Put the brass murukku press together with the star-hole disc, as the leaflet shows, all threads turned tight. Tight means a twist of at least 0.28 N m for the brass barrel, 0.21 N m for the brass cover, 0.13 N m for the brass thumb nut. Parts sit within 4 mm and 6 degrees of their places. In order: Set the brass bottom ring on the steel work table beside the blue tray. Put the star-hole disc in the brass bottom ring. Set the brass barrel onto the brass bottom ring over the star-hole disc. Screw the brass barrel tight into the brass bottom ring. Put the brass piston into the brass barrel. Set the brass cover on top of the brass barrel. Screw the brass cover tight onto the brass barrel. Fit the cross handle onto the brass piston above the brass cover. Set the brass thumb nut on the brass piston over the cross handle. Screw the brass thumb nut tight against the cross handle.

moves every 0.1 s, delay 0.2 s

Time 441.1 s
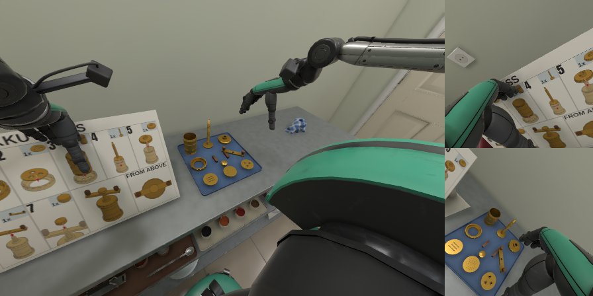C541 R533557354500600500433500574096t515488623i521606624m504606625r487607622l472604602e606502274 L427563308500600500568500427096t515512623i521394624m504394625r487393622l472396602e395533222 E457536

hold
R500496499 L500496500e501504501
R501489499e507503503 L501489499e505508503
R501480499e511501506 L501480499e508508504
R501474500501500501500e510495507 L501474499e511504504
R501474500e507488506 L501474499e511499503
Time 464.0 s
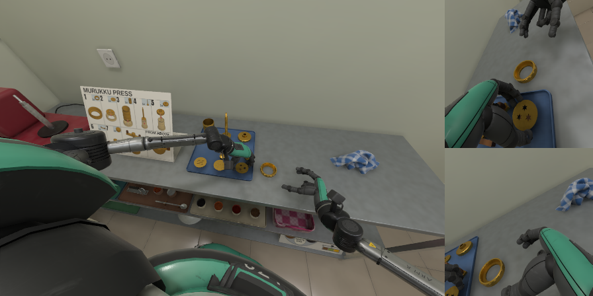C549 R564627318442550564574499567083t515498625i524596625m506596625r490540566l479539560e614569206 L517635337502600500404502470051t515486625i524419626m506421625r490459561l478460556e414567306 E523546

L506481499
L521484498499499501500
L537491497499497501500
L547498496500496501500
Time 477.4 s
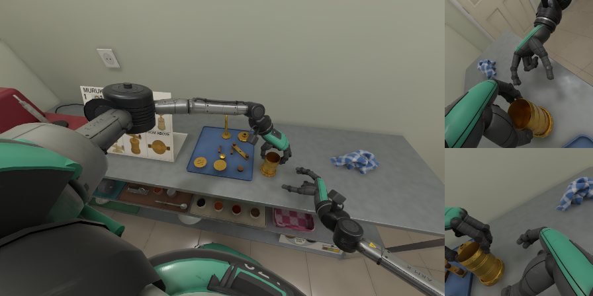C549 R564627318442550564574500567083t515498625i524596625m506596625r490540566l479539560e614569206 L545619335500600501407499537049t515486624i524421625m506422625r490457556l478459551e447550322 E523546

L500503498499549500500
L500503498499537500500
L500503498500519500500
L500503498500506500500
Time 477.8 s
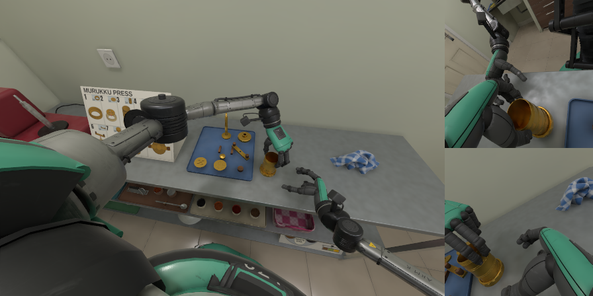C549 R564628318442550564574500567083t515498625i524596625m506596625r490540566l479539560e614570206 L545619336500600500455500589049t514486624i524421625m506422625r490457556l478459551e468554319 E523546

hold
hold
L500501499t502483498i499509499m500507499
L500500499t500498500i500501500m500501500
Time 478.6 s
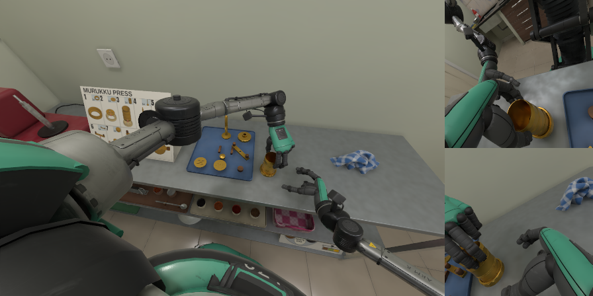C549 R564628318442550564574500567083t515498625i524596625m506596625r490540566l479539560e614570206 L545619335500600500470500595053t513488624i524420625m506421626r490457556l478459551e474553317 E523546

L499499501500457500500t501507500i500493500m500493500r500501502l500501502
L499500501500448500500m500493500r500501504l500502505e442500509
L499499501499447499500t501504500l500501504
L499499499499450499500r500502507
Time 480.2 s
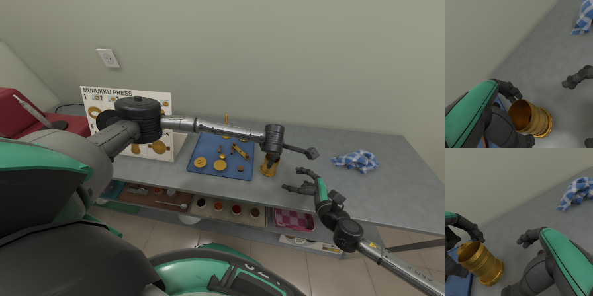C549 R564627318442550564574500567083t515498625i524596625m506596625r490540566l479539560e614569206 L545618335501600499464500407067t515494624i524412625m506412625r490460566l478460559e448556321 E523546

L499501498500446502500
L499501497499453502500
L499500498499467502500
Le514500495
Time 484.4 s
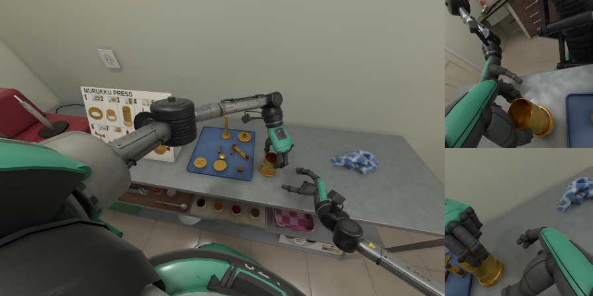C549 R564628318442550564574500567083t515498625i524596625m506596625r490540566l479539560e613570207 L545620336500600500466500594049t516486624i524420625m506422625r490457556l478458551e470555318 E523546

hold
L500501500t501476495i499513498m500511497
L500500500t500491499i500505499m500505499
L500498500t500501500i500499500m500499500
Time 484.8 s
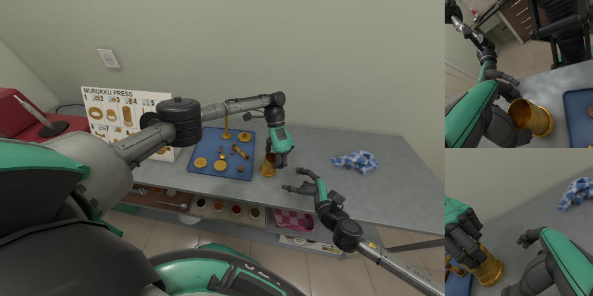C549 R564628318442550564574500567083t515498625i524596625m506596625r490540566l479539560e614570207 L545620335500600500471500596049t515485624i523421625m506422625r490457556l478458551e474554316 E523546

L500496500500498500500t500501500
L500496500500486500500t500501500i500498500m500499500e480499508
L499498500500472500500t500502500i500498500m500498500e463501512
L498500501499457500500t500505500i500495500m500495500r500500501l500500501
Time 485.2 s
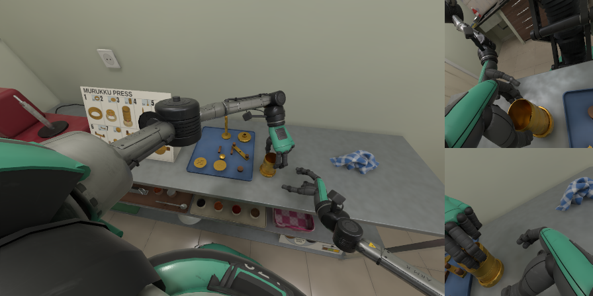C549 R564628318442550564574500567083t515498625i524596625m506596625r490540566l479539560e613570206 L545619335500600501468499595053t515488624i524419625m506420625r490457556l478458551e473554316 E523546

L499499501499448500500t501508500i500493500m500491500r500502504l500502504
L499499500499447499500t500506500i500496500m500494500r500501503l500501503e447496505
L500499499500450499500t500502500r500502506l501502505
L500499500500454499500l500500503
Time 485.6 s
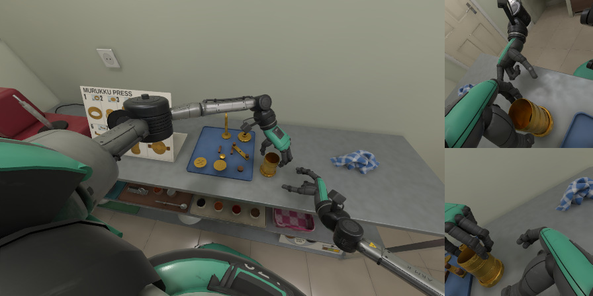C549 R564627318442550564574500567083t515498625i524596625m506596625r490540566l479539560e614569206 L545619335499600500418499558066t515494624i524413625m506413625r490458558l478459553e455555320 E523546

L500500499500459499500r500500504l500500503
L500500500500462500500r500500502l500500502e487494501
L500501499499462500500r500500502
L500501499499460500500
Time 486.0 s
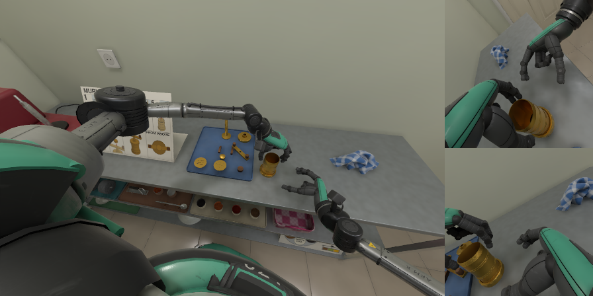C549 R564628318442550564574500567083t515498625i524596625m506596625r490540566l479539560e614570206 L545619335500600500400500498068t515495624i524412625m506412625r490459563l478460557e441550322 E523546

L500499500500458500500r500500502l501500501
L500500500501454500500
L500501500500448500500
L500501500500443501500l500501501e536518495
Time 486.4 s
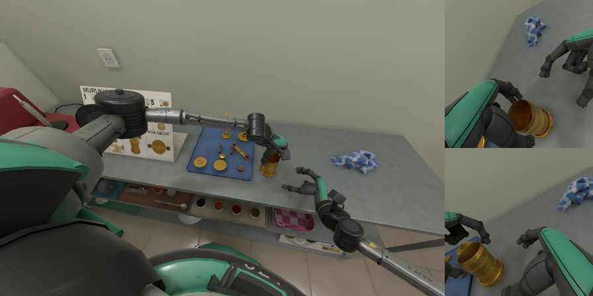C549 R564627318442550564574500567083t515498625i524596625m506596625r490540566l479539560e614569206 L545619335500600499418499443068t515495624i524412625m506412625r490459566l479460559e440552321 E523546

L500500500500441501500
L501500500500441501500
L500501499500441501500e553515485
L499501498500445502500
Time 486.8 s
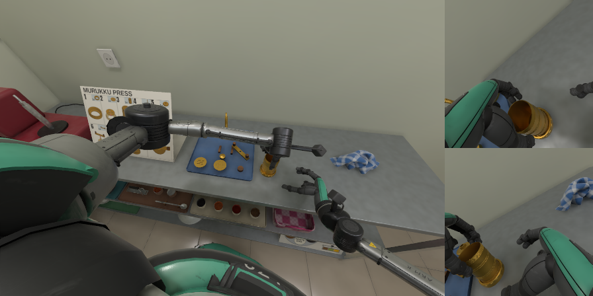C549 R564627318442550564574500567083t515498625i524596625m506596625r490540566l479539560e614569206 L545619335501600500484500401068t515495624i524412625m506412625r490459566l479461560e453559319 E523546

L499500497500453502500
L499500498499468502500
L499500499499485501500
hold
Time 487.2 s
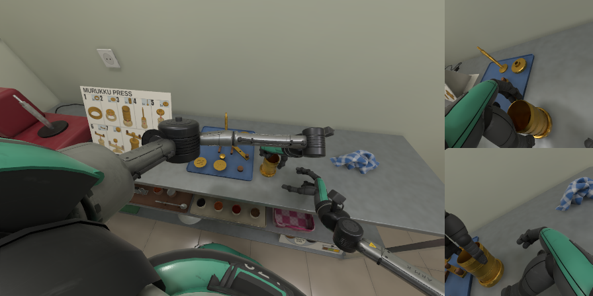C549 R564627318442550564574500567083t515498625i524596625m506596625r490540566l479539560e614569206 L545618335501600501554500416067t515495624i524412625m506412625r490459566l479461560e472565312 E523546

hold
L500500499t500499500i500501500
Lt500493500i500506500m500506500
L500500500t500487500i500512500m500512500
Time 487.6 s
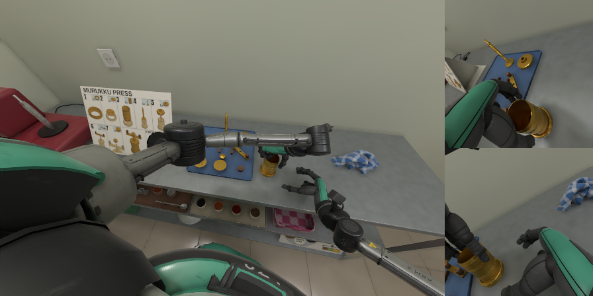C549 R564627318442550564574500567083t515498625i524596625m506596625r490540566l479539560e614569206 L545619335500600500560500420067t515495624i524412625m506412625r490459566l479461560e475566311 E523546

Lt500488500i500512500m500512500
Lt500489500i500504500m500512500
Lt500494500m500502499r500500499
Lt501482498i499507499m500506498r500500497l501499498
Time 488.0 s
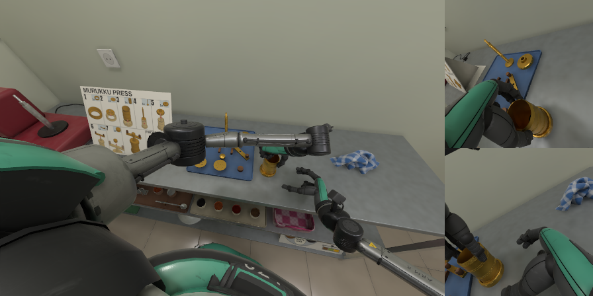C549 R564627318442550564574500567083t515498625i524596625m506596625r490540566l479539560e614569206 L545619335500600500560500420052t515487624i524420626m506421626r490459566l479461560e475566311 E523546

Lt502472494i499513498m500511496l501500497
Lt502471493i499514498m500513496r500500497l501500497
L500501500t502470493i498516498m500515496r500500497l500500497
L500503500i498516497
L500505500500508500500r499500497l500500498
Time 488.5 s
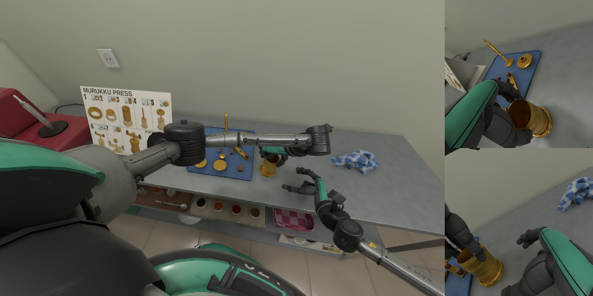C549 R564627318442550564574500567083t515498625i524596625m506596625r490540566l479539560e614569206 L545619335500600500560500420050t515485624i524421625m506421625r491460563l479461557e475566311 E523546

L500506501500522500500r499500497l501499498e482496509
L500507501500538500500e468493515
L500507501500550500500t503470493r500499497l500499498e457490517
L500506501500557500500e451488516
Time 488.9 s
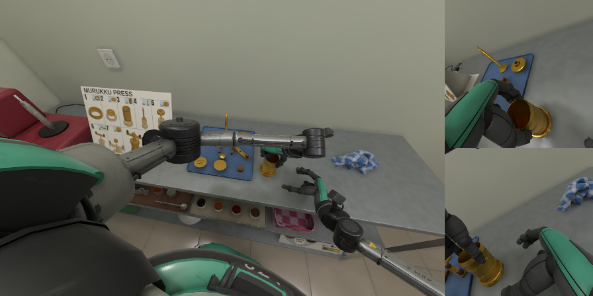C549 R564627318442550565574500567083t515498625i524596625m506596625r490540566l479539560e614570207 L545619336500600500543500410049t514486624i524421625m506421625r490460559l479460554e472565313 E523546

L500506501500559500500e450485513
L500506501500559500500t504469493r500499499l500499499e453484510
L500506501500559500500e459482507
L500505501500555500500
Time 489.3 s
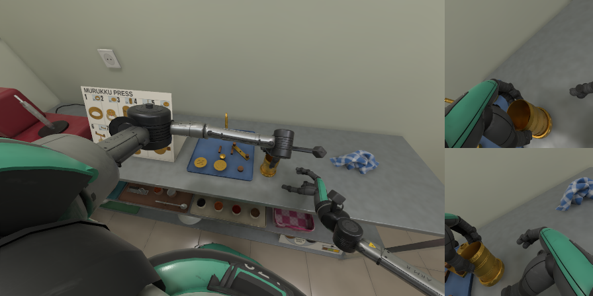C549 R564628318442550564574500567083t515498625i524596625m506596625r490540566l479539560e614570207 L545620336500600500465500406049t514486624i524422625m506422625r490459557l478460552e454560319 E523546

L500505500500550499500t504469493i498514498m500513497r500499499l500499499e481480504
L500505500500545499500e491479504
L500505501500541499500
L500504501500538499500
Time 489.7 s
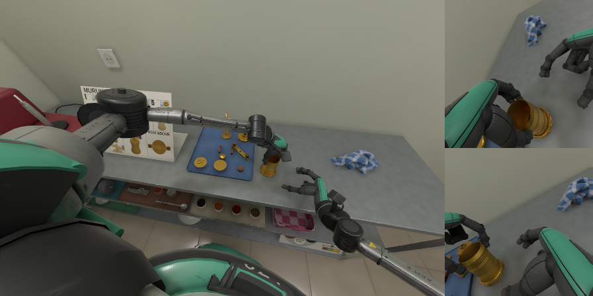C549 R564627318442550565574500567083t515498625i524596625m506596625r490540566l479539560e614570207 L545620335499600500410499456049t515486624i524422625m506422625r490458556l478458551e442551322 E523546

L500504501500537499500
L501504500500539500500
L501504500500542500500t500470493i499515498e518527494
L500504500500545499500e527528493
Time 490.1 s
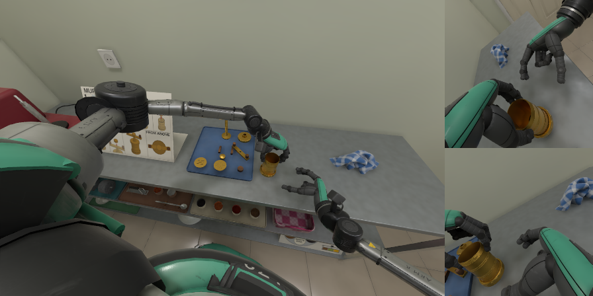C549 R564628318442550564574500567083t515498625i524596625m506596625r490540566l479539560e614570207 L545620336499600500400499509049t518486624i524421625m506422625r490457556l478458551e442548323 E523546

L500505499499550499500e541517493
L500505499499554500500t498470493i498516498e556505492
L500504498500551500500e559499490
L500504498500543500500e553496487
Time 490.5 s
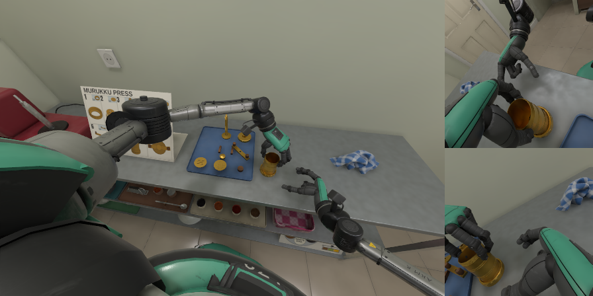C549 R564627318442550564574500567083t515498625i524596625m506596625r490540566l479539560e614570207 L545620336500600501428500569049t517485624i524421625m506422625r490457556l478458551e454556321 E523546

L500504498500526500500e535497490
L500504499499511500500e516499494
hold
hold
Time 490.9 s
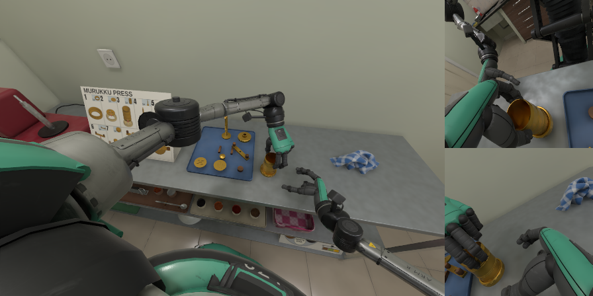C549 R564628318442550564574500567083t515498625i524596625m506596625r490540566l479539560e614570207 L545620335500600500470500595049t515486624i524421625m506422625r490457556l478458551e473554317 E523546

L500502499t501477496i499512498m501511497
L500501499t500492499i500504499m500504499
L500499499500500500500t500501500i500499500m500499500
L499497500500498500500t500501500i500498500
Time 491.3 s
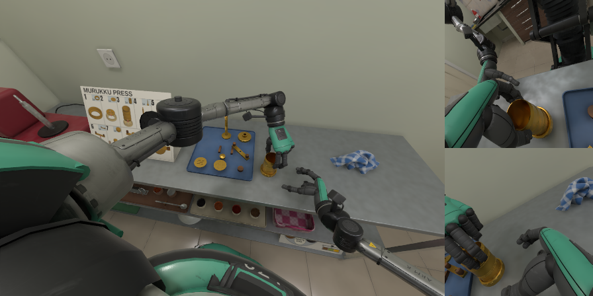C549 R564627318442550564574500567083t515498625i524596625m506596625r490540566l479539560e614569206 L545620335500600500471500596050t514486624i524421625m506422625r490457556l478458551e474554316 E523546

L500497500500486500500t500501500i500498500m500498500
L500498500500472500500t501501500i500498500m500498500
L499500501500457500500t501505500i499495500m500495500r500501502l500501501
L498500501500448500500t501508500i499493500m500493500r500503503l501503503e442501509
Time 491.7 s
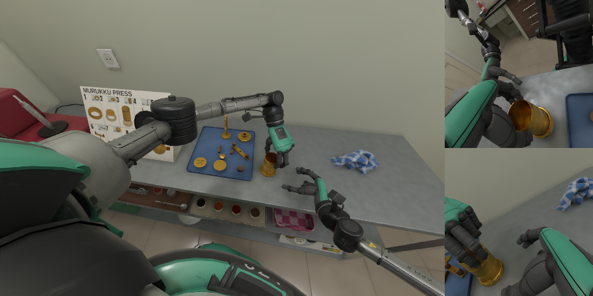C549 R564628318442550564574500567083t515498625i524596625m506596625r490540566l479539560e613569206 L545619335500600500458500591055t514489624i525419625m506419625r490457556l478458551e471554317 E523546

L499499501500447500500t500506500i500495500r500502506l501503504
L500499500499451499500t500502500i500498500r500501504l501501505
L500500499500455499500r500500503l500500503
L500500499500458499500m501500500r500500502l500500502
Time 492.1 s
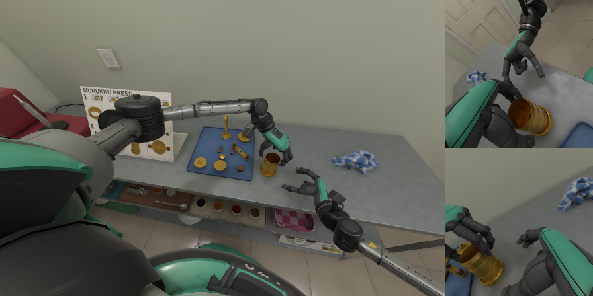C549 R564627318442550564574500567083t515498625i524596625m506596625r490540566l479539560e614570206 L545619336499600501409499542068t515495624i524412625m506413625r490460560l479461554e450555321 E523546

L500499499500460499500r500500502l500500502
L500500499499460500500r500500502e493502499
L500501499499459500500r500500502l500500502
L500501500500456500500r500500502
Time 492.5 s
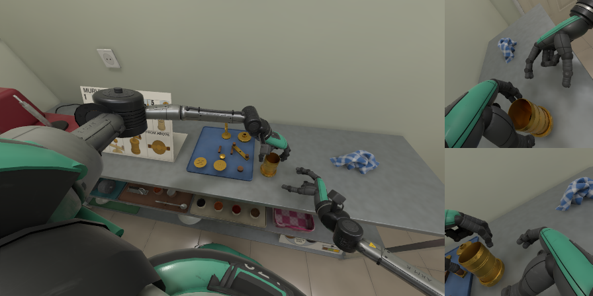C549 R564628318442550564574500567083t515498625i524596625m506596625r490540566l479539560e614570206 L545619335500600500401500483068t515495624i524412625m507412625r490460563l478461557e440551321 E523546

L500500501501451500500
L500500501500446501500r500500501l501500501
L500500500500442501500e538517494
L500500500500441501500
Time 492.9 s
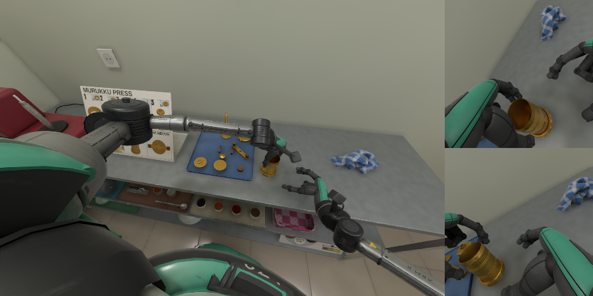C549 R564627318442550564574500567083t515498625i524596625m506596625r490540566l479539560e614569206 L545619335500600500432500426068t515495624i524412625m507412625r490460565l478461559e442556320 E523546

L500501499500441501500
L499501499500441502500e553515484
L499501498500447502500
L499500498500455502500
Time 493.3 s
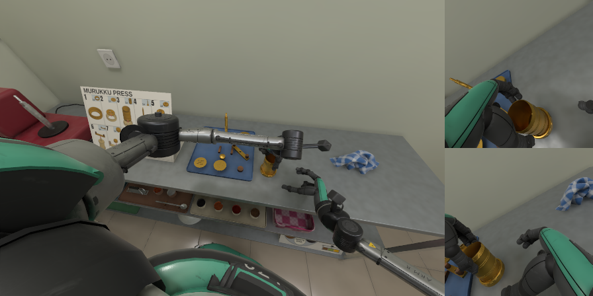C549 R564628318442550564574500567083t515498625i524596625m506596625r490540566l479539560e614570206 L545619335502600500510499400068t515495624i524412625m507412625r490460566l479461560e459564316 E523546

L499501498499471502500
L499501498499488501500
L499500499
hold
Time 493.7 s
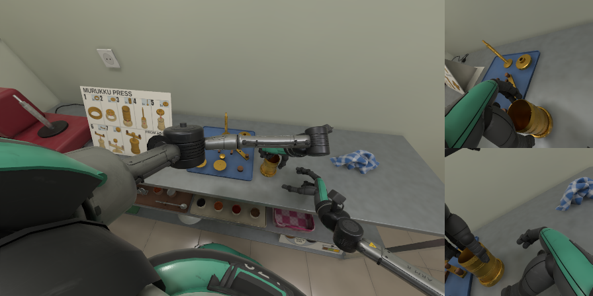C549 R564627318442550564574500567083t515498625i524596625m506596625r490540566l479539560e613569206 L545619335500600500560500420068t515495624i524412625m507412625r490460566l479461560e474568310 E523546

Lt500497500i500502500m500502500
Lt500492500i500507500m500507500
Lt500487500i500512500m500512500
Lt500488500i500512500m500512500
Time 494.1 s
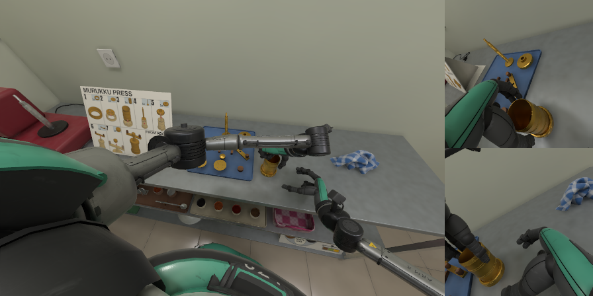C549 R564627318442550564574500567083t515498625i524596625m506596625r490540566l479539560e614569206 L545619335500600500560500420065t515493624i524413625m507413625r490460566l479461560e475568310 E523546

Lt500501500i500504500m500512500
Lt501492500i499504500m500502499l500500499
Lt501479497i499508499m499505497r500500497l500500497
Lt502467493i499512498m499509496
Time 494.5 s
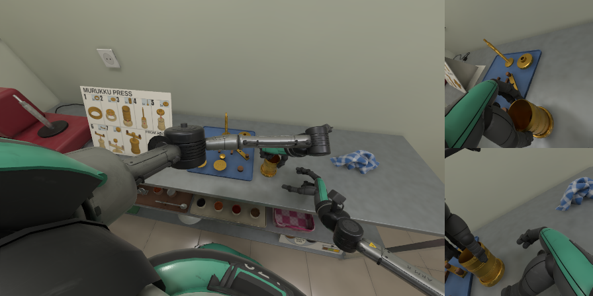C549 R564627318442550564574500567083t515498625i524596625m506596625r490540566l479539560e614569206 L545619335500600500560500420052t515490624i524421626m507424626r490460566l479461560e475568310 E523546

Lr500500497l501500497
L500501501t503469493i498516497m500514496r500500497l501499498
L500502501t503470493i498517497l501499498
L500504500500511500500r500500497l500500498
L500505500500525500500r500500497l500500498e479496511
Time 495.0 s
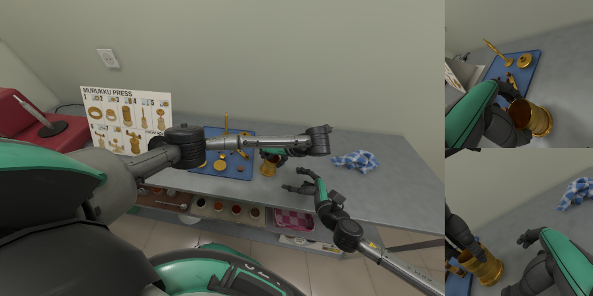C549 R564627318442550564574500567083t515498625i524596625m506596625r490540566l479539560e614569206 L545619335500600500560500420050t515486624i524420626m506422625r491460562l479460556e475568310 E523546

L500505501500541500500e465492517
L500505501500552500500m500514497r499499498l500499498e455489518
L499505501500557500500e450487516
L499505500500559500500e450485513
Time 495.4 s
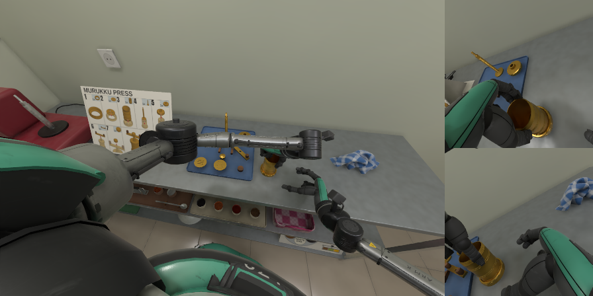C549 R564627318442550564574500567083t515498625i524596625m506596625r490540566l479539560e614570207 L545619336500600500531500405049t514486624i524421625m506422625r491460559l479460553e468566314 E523546

L499505500500559500500r500499499l500499499e453484509
L500505500500559500500e460483506
L500504499500554500500e471483504
L499504499499548500500r500499499l500500499e483480505
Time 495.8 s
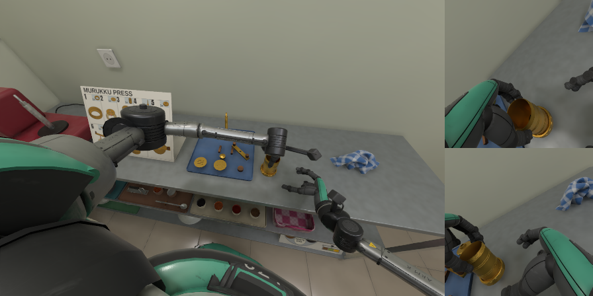C549 R564627318442550564574500567083t515498625i524596625m506596625r490540566l479539560e614570207 L545620336500600500451500413049t515486624i524421625m506422625r490459557l479459552e448559320 E523546

L499504499499544500500e493479505
L499504501500541499500e499485504
L499503501500539499500
L499503500500539499500
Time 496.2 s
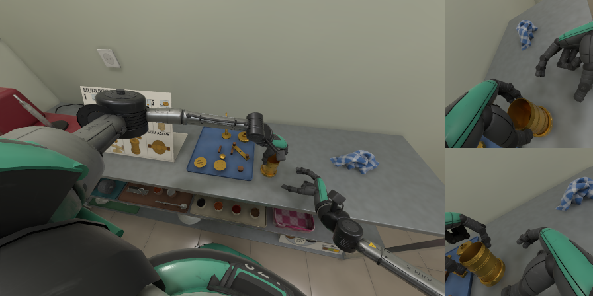C549 R564628318442550564574500567083t515498625i524596625m506596625r490540566l479539560e614570207 L545620335499600500406499466049t516486624i524421625m506422625r490458556l478458551e441551322 E523546

L499503500500540500500
L499503500499542500500
L499503500499546500500t500470493r500499500
L500503499500552499500
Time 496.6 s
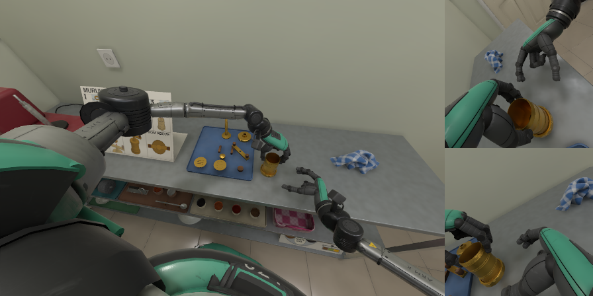C549 R564627318442550564574500567083t515498625i524596625m506596625r490540566l479539560e614569206 L545620335499600501402499521049t516486624i524420625m506422625r490458556l478458551e444551322 E523546

L500503498500554499500
L500503498499550500500
L500503498499539500500
L500503499500521500500
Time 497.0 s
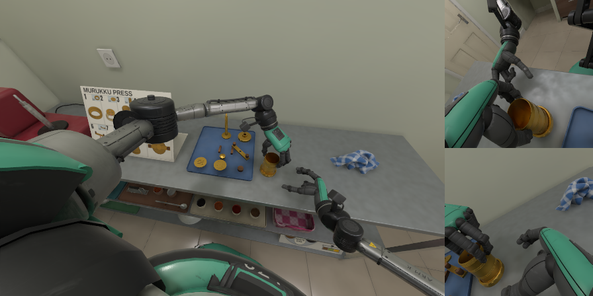C549 R564627318442550564574500567083t515498625i524596625m506596625r490540566l479539560e614569207 L545620335500600501439499579049t515486624i524421625m506422625r490457556l478458551e461555320 E523546

L499503499
hold
hold
L499501499t502482497i498510499m500509498
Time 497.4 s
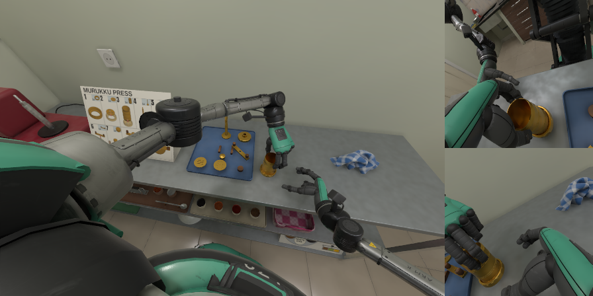C549 R564627318442550564574500567083t515498625i524596625m506596625r490540566l479539560e614569207 L545620335500600500470500596049t514486624i524421625m506422625r490457556l478458551e474554316 E523546

L499499499t501497500i500502500m500502500
L500498500t500501500i500499500m500499500
L500496500500498500500t500501500i500498500m500498500
L500496500500486500500t500501500i500498500m500498500e482498507
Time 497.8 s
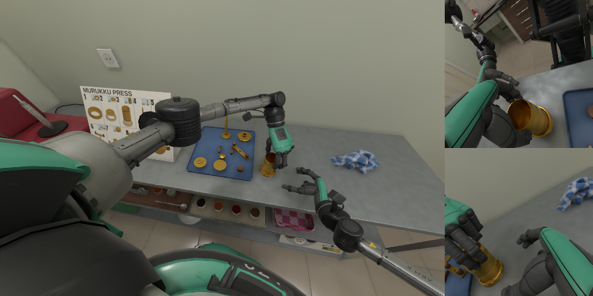C549 R564627318442550564574500567083t515498625i524596625m506596625r490540566l479539560e614569206 L545620335500600500470500596052t514487624i524420626m506421626r490457556l478458551e473554316 E523546

L499498500500472500500t500502500i500498500m500498500e464500511
L498500501499457500500t501507500i500493500m500493500r500501502l500501502
L499500501499448500500m500493500r500503504l500501503
L499499501500447500500t501504500i500496500r500502506l501502506e448496506
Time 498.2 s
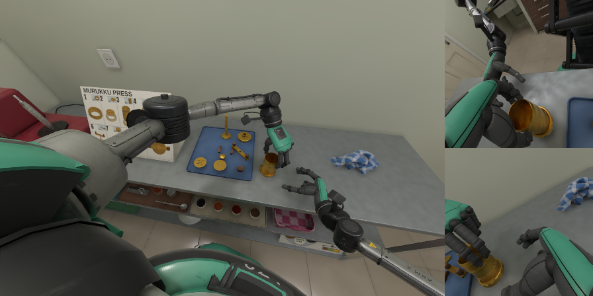C549 R564628318442550564574500567083t515498625i524596625m506596625r490540566l479539560e614570206 L545619335499600501446499584057t514489624i524417626m506419626r490457556l478458551e466554319 E523546

L500499500500451499500r500501504l500500504
L500499499500455499500l500500502
L500499499500459499500r500500502l500500502
L500499499500461499500
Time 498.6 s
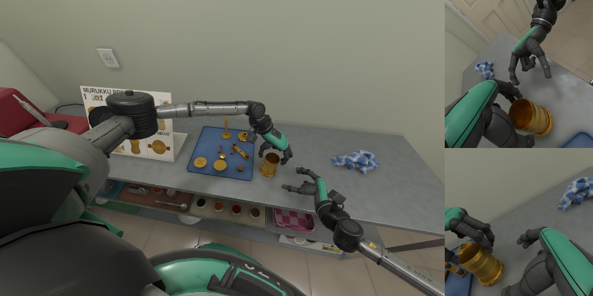C549 R564627318442550564574500567083t515498625i524596625m506596625r490540566l479539560e614569206 L545619335499600500403499526068t515495624i524412626m506412626r490460562l478460556e446553321 E523546

L500501499499462500500r500500502e493501499
L500501499499460500500r500500502l501500501
L500500501500458500500r500500502
L500500501501454500500l500500501
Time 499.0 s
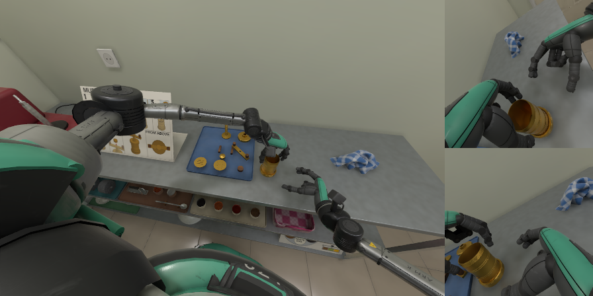C549 R564627318442550564574500567083t515498625i524596625m506596625r490540566l479539560e614569206 L545619335499600500404499471068t515495624i524412626m506412626r490460564l478460558e440549322 E523546

L500500500500448500500
L500501500500443500500l500501501e536518495
L500500500500441501500
L500500500500441502500
